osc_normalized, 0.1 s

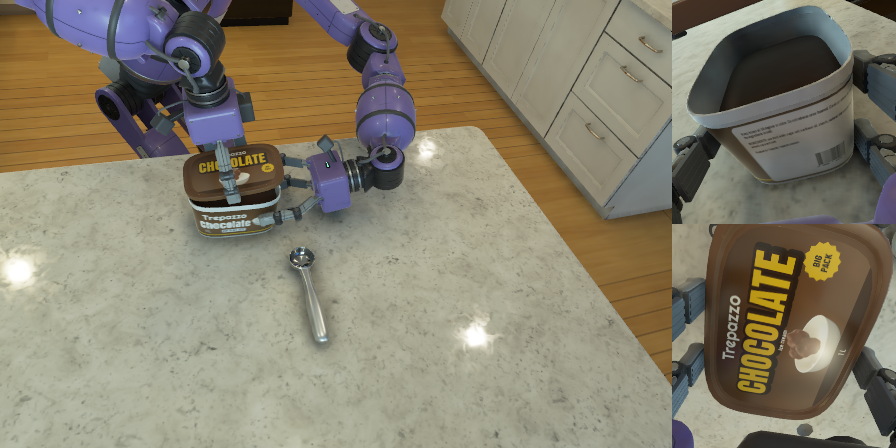R 406 -383 118, 12 11 -99, 66 -75 0, 119. L 446 -346 46, -72 -65 -22, -65 75 -11, 104. Camera 805 -908 741, -22 63 -75, 88 46 13

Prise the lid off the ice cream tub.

[0.022, -0.078, 0.001, -0.007, 0.010, -0.027, -0.62, -0.002, 0.001, -0.003, -0.005, -0.001, -0.007, -1.00]
